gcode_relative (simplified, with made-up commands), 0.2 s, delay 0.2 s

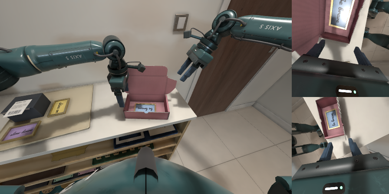R 510 -161 196, -1 46 -89, 100 -5 -4, 50. L 451 99 121, 2 -1 -100, -100 4 -2, 93. Base. Head 0 43. Camera 112 0 433, 73 0 -68, 0 -100 0

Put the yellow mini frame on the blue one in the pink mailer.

T2 G91 G1 X-0.2 Y42.9 Z0.2 A-0.2 B0.3 C8.9 S93.2
